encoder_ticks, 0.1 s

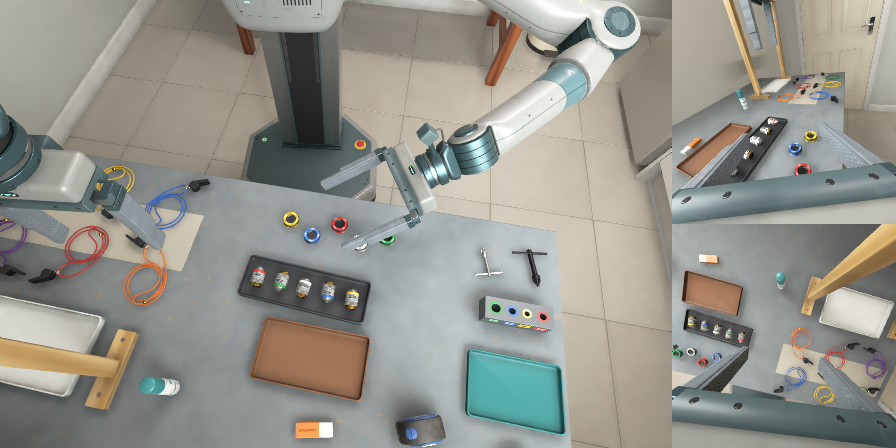R joints 108 23 -95 72 -75 97 -131, 704 -147 251, 0 0 -100, 0 -100 0, 128. L joints 57 67 -72 119 120 -23 125, 570 160 104, 35 -87 -35, -93 -35 -5, 128. Torso joints 603. Camera 886 186 703, -44 -4 -90, -7 100 -1
3276,2312,971,2866,1192,3156,558,128,2691,2809,1231,3397,3412,1786,3475,128,603

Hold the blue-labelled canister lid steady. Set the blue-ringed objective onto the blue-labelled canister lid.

3276,2312,971,2867,1192,3156,558,128,2709,2787,1210,3407,3397,1805,3522,128,603
